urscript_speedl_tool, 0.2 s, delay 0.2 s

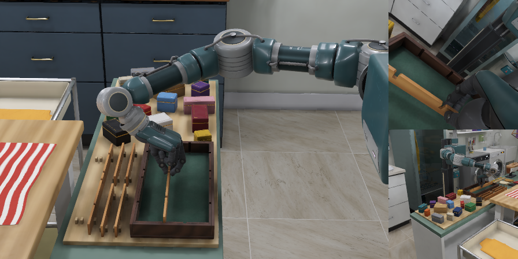R -56 781 1251, 10 100 -2, 99 -10 -2, 0, tips 15 39 124, 24 53 126, 6 54 126, -10 41 57, -21 38 54. Base. Camera 1647, 0 47 88, 100 -1 0

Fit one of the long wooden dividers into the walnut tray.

speedl(in_tool([0.002, -0.002, 0.010, 0.00, 0.00, 0.00]), a=5)
rq_move(253)
set_thumb([0.000, 0.000, 0.000])
set_index([0.000, 0.000, 0.000])
set_middle([0.000, 0.000, 0.000])
set_ring([0.000, 0.000, 0.000])
set_little([0.000, 0.000, 0.000])
set_base([0.000, 0.000, 0.00])
